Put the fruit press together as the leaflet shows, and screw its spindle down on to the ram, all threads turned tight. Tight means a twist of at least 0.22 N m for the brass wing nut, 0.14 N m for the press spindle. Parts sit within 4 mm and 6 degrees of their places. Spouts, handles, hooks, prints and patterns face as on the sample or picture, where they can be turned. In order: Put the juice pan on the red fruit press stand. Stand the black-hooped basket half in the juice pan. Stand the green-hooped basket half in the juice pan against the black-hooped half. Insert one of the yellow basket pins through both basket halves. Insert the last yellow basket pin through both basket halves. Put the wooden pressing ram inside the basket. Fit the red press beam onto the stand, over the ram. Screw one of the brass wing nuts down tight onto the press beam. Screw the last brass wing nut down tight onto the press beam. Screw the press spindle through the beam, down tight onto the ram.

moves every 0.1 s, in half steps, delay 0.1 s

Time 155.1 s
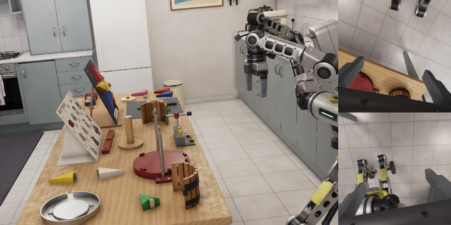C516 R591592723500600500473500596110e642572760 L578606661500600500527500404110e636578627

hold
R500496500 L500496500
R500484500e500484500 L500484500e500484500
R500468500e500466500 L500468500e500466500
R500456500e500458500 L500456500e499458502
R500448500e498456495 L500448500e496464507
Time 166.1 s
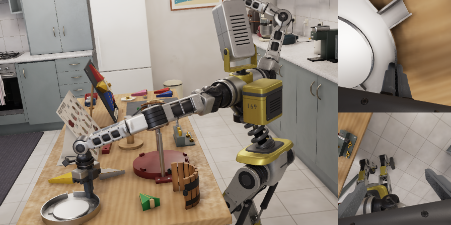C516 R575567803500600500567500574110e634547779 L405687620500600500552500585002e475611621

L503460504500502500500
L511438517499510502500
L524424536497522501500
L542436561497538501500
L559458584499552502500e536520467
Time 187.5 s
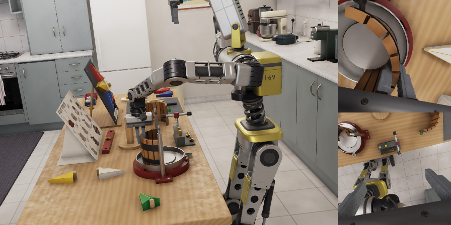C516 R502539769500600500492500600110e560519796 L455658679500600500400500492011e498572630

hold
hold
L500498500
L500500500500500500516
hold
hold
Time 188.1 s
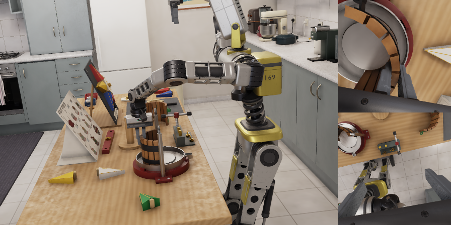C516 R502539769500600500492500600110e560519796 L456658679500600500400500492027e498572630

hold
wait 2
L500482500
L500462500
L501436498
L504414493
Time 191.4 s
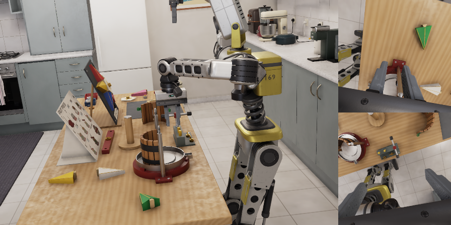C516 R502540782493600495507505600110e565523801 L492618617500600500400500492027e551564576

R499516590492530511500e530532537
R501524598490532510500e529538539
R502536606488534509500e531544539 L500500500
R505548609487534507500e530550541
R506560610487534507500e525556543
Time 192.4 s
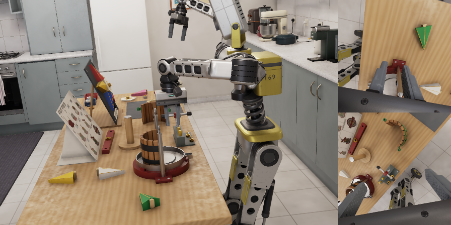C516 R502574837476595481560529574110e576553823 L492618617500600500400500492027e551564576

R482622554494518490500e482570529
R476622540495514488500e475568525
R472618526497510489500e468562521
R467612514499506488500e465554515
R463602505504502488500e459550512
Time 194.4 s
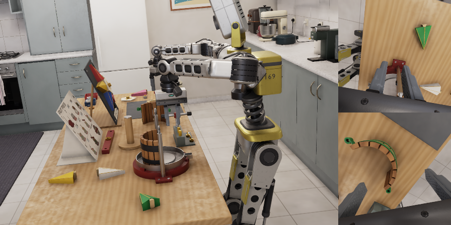C516 R475637843500600500566500575110e546583830 L492618617500600500400500492027e551563576

hold
R500508500500500500476
R502520501500500500460
R502526501500500500460
R499530502500502500462
R499538502
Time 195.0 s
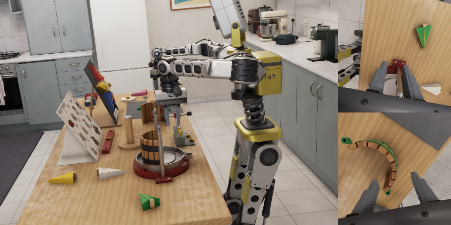C516 R475641843500600500566500575060e546583830 L492618617500600500400500492027e551563576

R500544500
R500540500
R500532500
R500518500
hold
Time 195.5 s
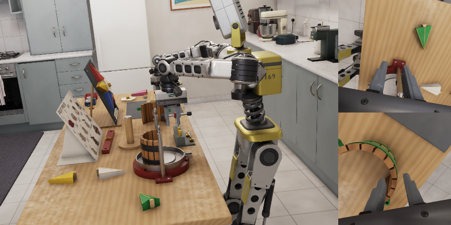C516 R475652843500600500567500575033e545585829 L492618617500600500400500492027e551563576

hold
hold
R502516496502502501500
R501534494502504501500
R502546496
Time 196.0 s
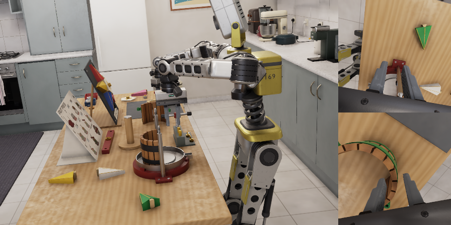C516 R475656842500600501568500574033e545585829 L492618617500600500400500492027e551563576

R501550498
R500544500
R498534499
R500518500
hold
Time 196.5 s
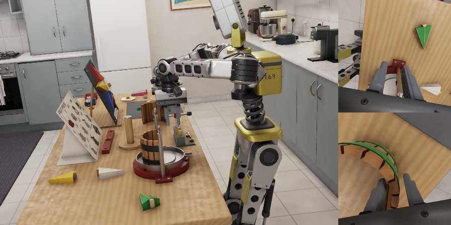C516 R475666842500600500568500574033e543588829 L492618617500600500400500492027e551563576

R500500500
R500500500500500500467
hold
R500500500
hold
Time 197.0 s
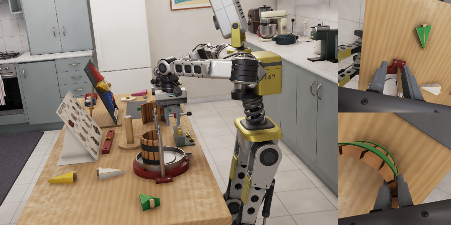C516 R475666842500600500568500574012e543588829 L492618617500600500400500492027e551563576

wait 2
R500482500
R500458500
R498428499
R499404497
R500386500
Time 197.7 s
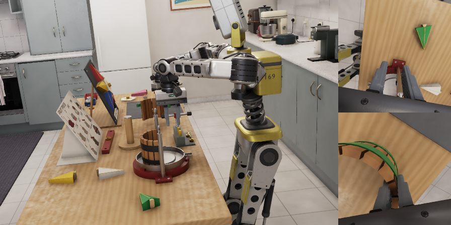C516 R475655842500600500568500574012e546585830 L492618617500600500400500492027e551563576

R500380500
R500378496500502500500
R501378489
R503384470499506502500
R505396448499510502500
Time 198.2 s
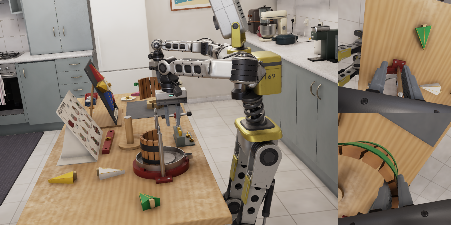C516 R476622840500600501569499573012e545582830 L492618617500600500400500492027e551563576

R508418422500514500500
R509444398500518500500
R513468384500520500500
R513484380499522502500
R514494378497524501500e481496494
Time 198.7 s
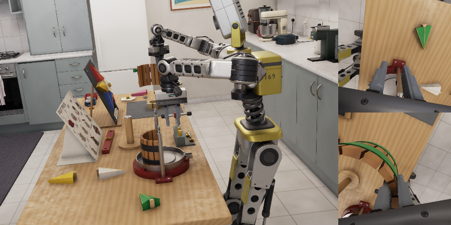C516 R478605818500600501578499562012e543581829 L492618617500600500400500492027e551563576

R515498376497524501500e469494490 Le502494501
R513498375497522501500e456498485
R513496375498522499500e443500479
R513496375498522499500e437492473
R514496373497522501500e437478468
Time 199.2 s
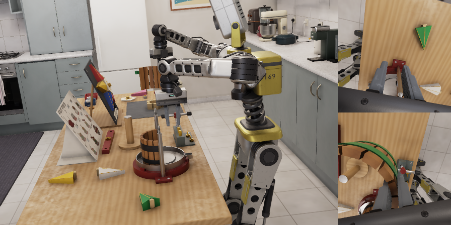C516 R482603782500600501591499541012e529580824 L492618617500600500400500492027e551563576

R514496373497524501500e435462460
R516496374498524499500e434448450
R515496376498522499500e432448441
R515496376499522502500e429458430
R516496374499524502500e428464418
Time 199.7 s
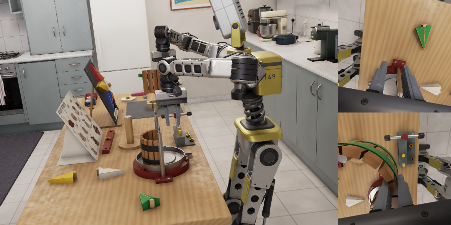C516 R486602748500600501598500521012e510568809 L492618617500600500400500492027e551563576

R516494374497524501500e433466409
R513494375498522499500e440468401
R515496376498522499500e449470393
R515496376499522502500e460470390
R515496376499522502500e470472388
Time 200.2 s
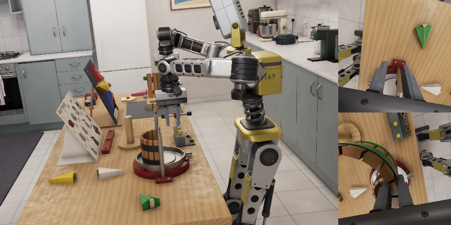C516 R490601714500600501600500499012e494559781 L492618617500600500400500492027e551563576

R514502378497524501500
R515516381498524499500
R512542393500520500500
R510570410499516502500
R506596439497512501500
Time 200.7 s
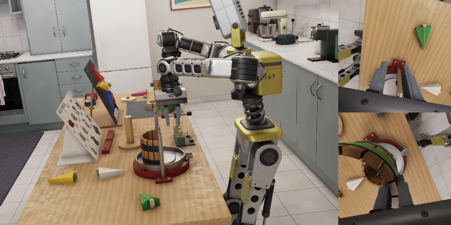C516 R494605685500600501598500480012e491557756 L492618617500600500400500492027e551563576

R502614467
R500622487500502500500
R500622496
R500610500
R499594502
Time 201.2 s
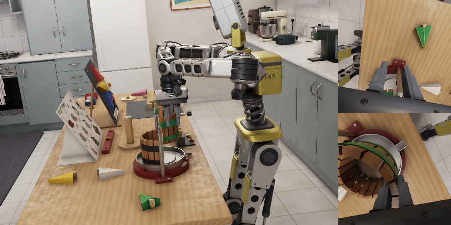C516 R495635676500600501597500474012e488571747 L492618617500600500400500492027e551563576

R499568502
R500542500
R500518500
hold
hold
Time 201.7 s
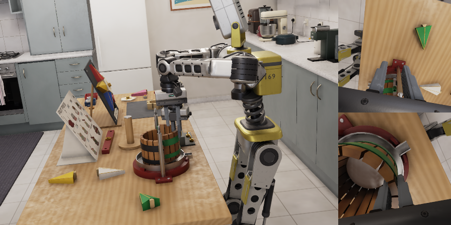C516 R494652676500600501597500474012e487580746 L492618617500600500400500492027e551563576

R496506500
R489516499
R489518499
R492516498
R496516500
